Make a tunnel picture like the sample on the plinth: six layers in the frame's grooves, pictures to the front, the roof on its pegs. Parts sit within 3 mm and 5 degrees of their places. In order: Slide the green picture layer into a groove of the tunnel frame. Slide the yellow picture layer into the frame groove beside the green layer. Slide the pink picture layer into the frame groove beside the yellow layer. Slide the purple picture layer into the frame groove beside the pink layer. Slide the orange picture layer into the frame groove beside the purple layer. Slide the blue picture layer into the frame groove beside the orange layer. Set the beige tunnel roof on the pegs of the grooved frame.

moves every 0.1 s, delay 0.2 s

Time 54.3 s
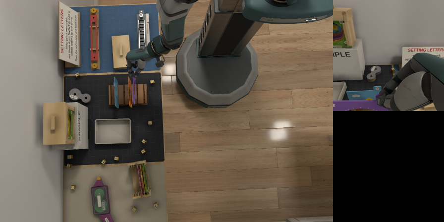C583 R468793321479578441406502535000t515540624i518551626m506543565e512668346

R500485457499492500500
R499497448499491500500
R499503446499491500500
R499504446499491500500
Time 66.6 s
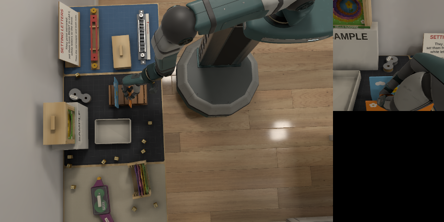C583 R462817302479579442406500534000t515539623i518551625m507544570e509690328

R500452500m500500497
R500451498
R501452493500499500500m500500497
R503457485500497500500
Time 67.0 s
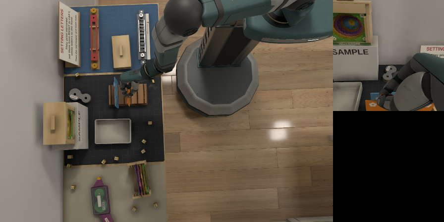C583 R461800302479579442406500534000t515539623i518551625m507544567e511674329

R505472469501493500500
R507489454501490500500m500501498
R507500446501489500500
R508505446501489500500
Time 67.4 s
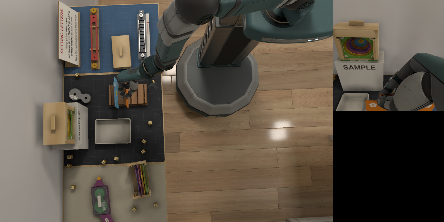C583 R463783296482579441405500530000t515539623i518551625m507544564e518658328

R508505448500490500500
R508504451500491500500
R507503461501493500500
R505502473500495500500
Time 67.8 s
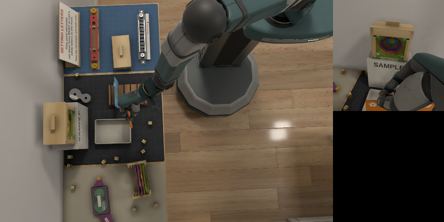C583 R466784274491580440401500515000t515539623i518551625m507545562e522660317

R503501487500497500500
hold
hold
R500500500
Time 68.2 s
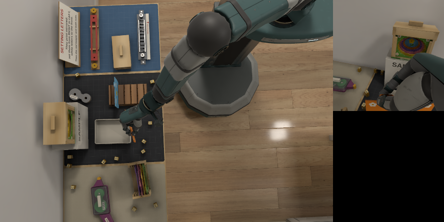C583 R468786262496580440400500507000t515539623i518551625m507545562e524663312

hold
B506500500
R500500500 B517500500
B530500500
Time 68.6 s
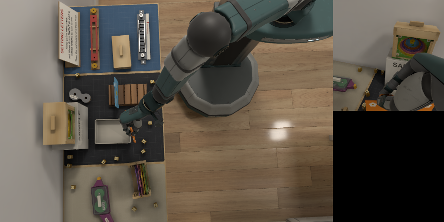C583 R468786262496580440400500507000t515539623i518551625m507545562e524663312

B541500500
B551500500
B558500500
Rt503511497 B563500500
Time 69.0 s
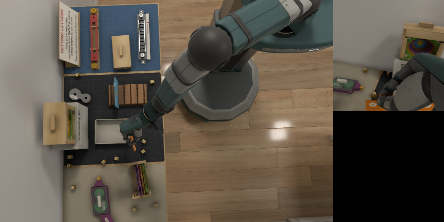C583 R469786251496580440400500507000t515539623i518551625m507545562e525663300

B566500500
B567500501
B565500501
B561500500
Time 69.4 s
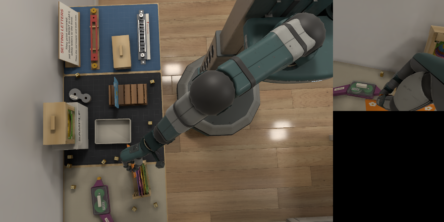C583 R469786225496580440400500507000t516539624i518551625m507545562e526663275

B554500500
B546500500
B535500500
B524500500
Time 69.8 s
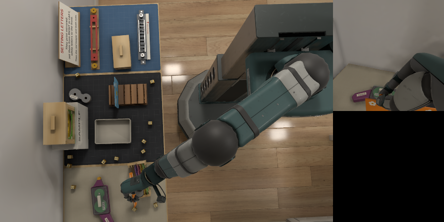C583 R470786199496580440400500506000t516539624i518551625m507545562e527663249

B511500500
hold
hold
hold
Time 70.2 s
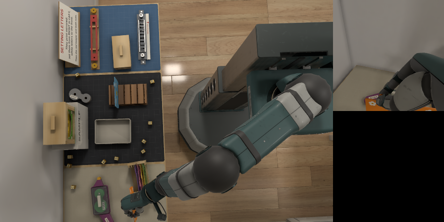C583 R471786188496580440400500506000t516539624i518551625m507545562e527663238

hold
hold
B493500500
B479500500
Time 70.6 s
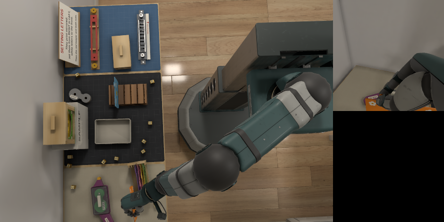C583 R471786188496580440400500506000t516539624i518551625m507545562e527663238

B465500500
B462500500
B470500500
B486500500
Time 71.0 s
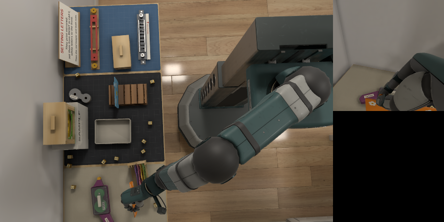C583 R471786195496580441400500506000t516539624i518551625m507545562e527663246

hold
hold
hold
hold
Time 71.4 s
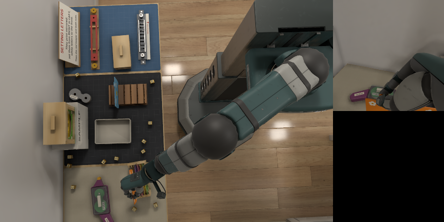C583 R470786204496580440400500506000t516539624i518551625m507545562e526663253

R500499502500500500500
hold
hold
hold
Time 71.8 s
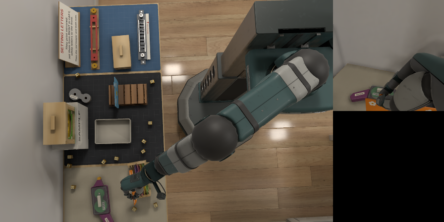C583 R470785204496580440400500506000t516539624i518551625m507545562e526663253

R500500502
R499506505502500500500
R499512509503499500500t501512496i501490496
R499518508
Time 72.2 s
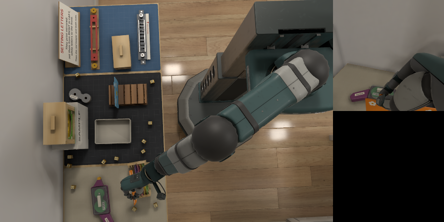C583 R470786204496580440400500507000t516539624i518551625m507545562e526663253

R499520504501500500500
R500515501
hold
hold
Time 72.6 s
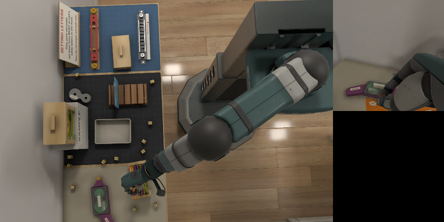C583 R470792207496582443400499506000t516539624i517551625m507545562e524668253

hold
hold
R499502500
R499504500500500501500
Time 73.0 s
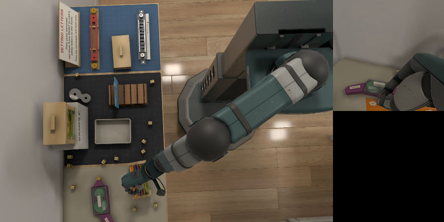C583 R470794207496582443400499506000t516539624i517551625m507545562e524669253

R500504500
R500504500
R500504500
R500505500
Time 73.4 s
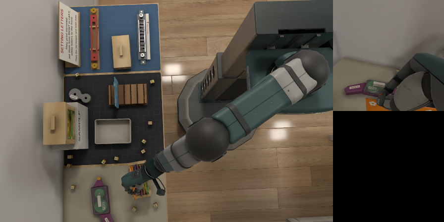C583 R470795207496582443400499506000t516539624i517551625m507545562e524670253

R500504500
R500504500
hold
hold
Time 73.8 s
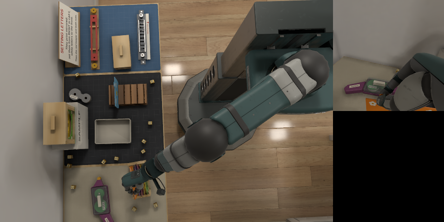C583 R470797207496582443400499506000t516539624i517551625m507545562e523672253

hold
R501507500
R501515500
R500522500
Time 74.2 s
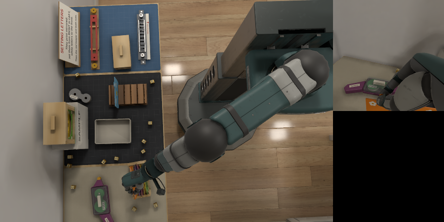C583 R470798207496582443400499506000t516539624i517551625m507545562e523673253

R500527500
R500529500
R500528500
R500524500
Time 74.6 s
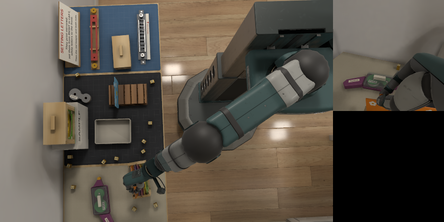C583 R470806207496582443400499506000t516539624i517551625m507545562e522681252

R500518500
R500512501
R500507501
hold
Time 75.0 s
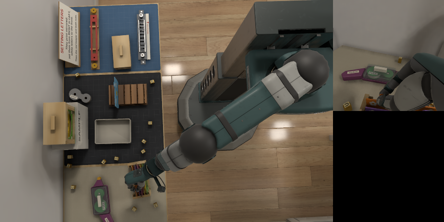C583 R470816206496582443400499506000t516539624i517551625m507545562e521691251

hold
R500501500500500500500t501509497i501492497
R500499500t500503499i500497499
R500493500t500499500i500501500
R499486500t500497500i500503500
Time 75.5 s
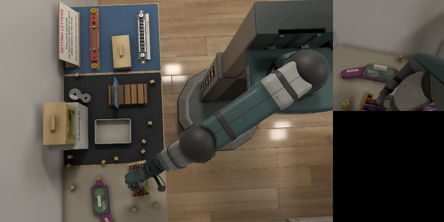C583 R470818207495582443400498506000t516539624i517551625m507545562e521692251

R498478504500501500500t500495500i500505500
R494475510500503500500t500492500i499509500m500499505
R486483523499506499500t500495500m500499504
R478494536498510499500t500498500i499505500m500499507
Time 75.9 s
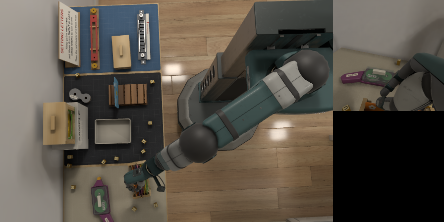C583 R469811208495582443400498507000t515535624i517555625m507545562e521687252

R473501544498511500500m500500504
R472502545498511500500i499500500
R473502545498511500500m500500502
R475502542498511500500m500500502
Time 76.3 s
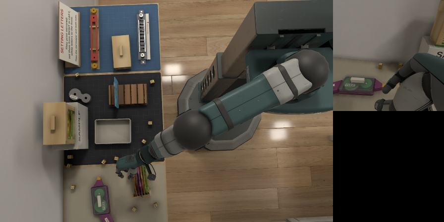C583 R460808223488580442402499520006t515532624i516562625m507544569e517683259

R480502533499508500500
R486502523499506500500m499500502
R493501513m499500502
Rm500500502
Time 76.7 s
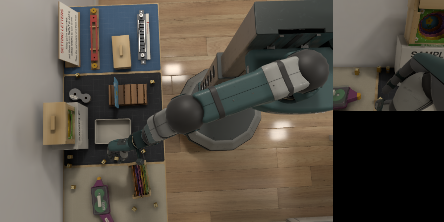C583 R450809237480579442406501533006t515532624i515562625m507544571e512685269

Rm500500502
hold
hold
B494500500
B483500500
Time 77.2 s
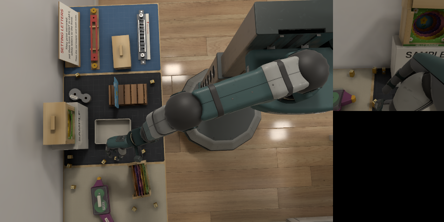C583 R449809239479579442406501535006t515532624i515561625m506543574e512685271

B471500500
B460500500
B450500500
B442500500
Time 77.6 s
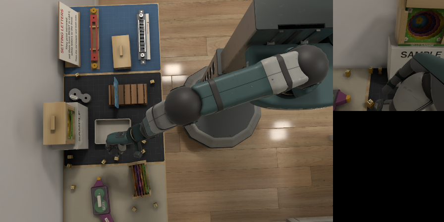C583 R449810245479579442406500535006t515532624i515561625m506543574e511685277

B437500500
B433500500
B432500500
B434500500
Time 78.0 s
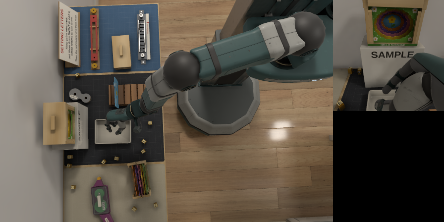C583 R448809269479579442406501535006t515532624i515561625m506543574e511685300

B437500500
B443500501
B451500501
B460500500
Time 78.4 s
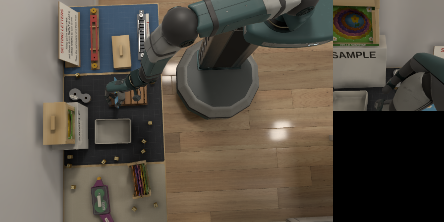C583 R447809297479579442406501535006t515532624i515561625m506543574e509685328

B471500500
B483500500
hold
hold
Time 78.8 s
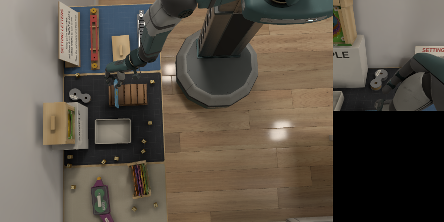C583 R446809315479579442406501535006t515532624i515561625m506543574e509685345

hold
hold
hold
R500509500t500504500i501495500
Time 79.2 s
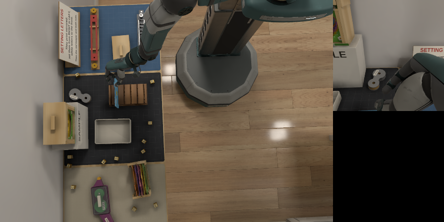C583 R446809315479579442406501535006t515532624i515561625m506543574e509685347

R499518498
R499521499i501495500
R499518500t499503500i500495500
R500511501t499503500i500495500
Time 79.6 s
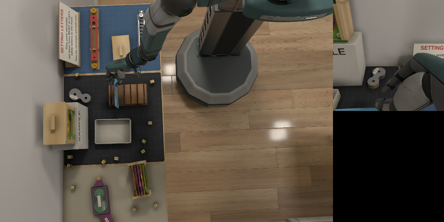C583 R446813315479579442406501535001t516535624i516558626m506543574e509689347

Rt500503501i501495500
Rt500504500
Rt500501500
Rt501505498i501493498m500500499
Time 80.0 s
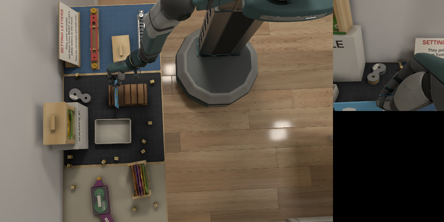C583 R446818315479579442406501535000t515537624i516553626m506543574e508694347

Rt501510496i501488495m500500497
Rt502513495i502487495
R500498500m500500497
R500491500t502513495i502487495m500500497
